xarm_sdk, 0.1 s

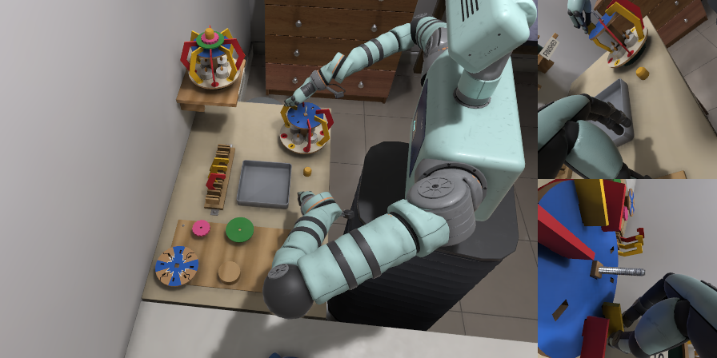R 436 -287 143, 64 -19 -74, 42 90 12, 0, tips 11 29 105, 14 43 106, 4 35 56. L 290 76 90, 0 0 -100, -50 87 0, 65, tips 13 0 105, 18 -78 106, 4 -78 105. Base. Camera 243 674 1082, 15 -56 -81, -97 -25 0
right.set_servo_cartesian([435.8, -287.3, 142.5, 170.6, 41.0, 148.9])
right.set_gripper_position(0)
right.move_thumb(11.4, 28.7, 104.8)
right.move_index(14.5, 43.3, 105.5)
right.move_middle(4.3, 34.7, 56.2)
left.set_servo_cartesian([289.8, 76.1, 90.5, -180.0, -0.1, -149.9])
left.set_gripper_position(687)
left.move_thumb(12.8, -0.3, 104.7)
left.move_index(17.7, -77.9, 105.6)
left.move_middle(3.6, -78.0, 105.3)
base.move(0.0, 0.0, 0.0)

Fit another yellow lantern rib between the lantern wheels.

right.set_servo_cartesian([435.7, -286.9, 144.4, 170.6, 41.0, 148.9])
right.set_gripper_position(78)
right.move_thumb(12.4, 23.7, 104.2)
right.move_index(13.0, 54.8, 105.0)
right.move_middle(4.8, 35.1, 58.2)
left.set_gripper_position(686)
left.move_thumb(12.9, -0.4, 105.2)
left.move_index(17.8, -77.8, 105.7)
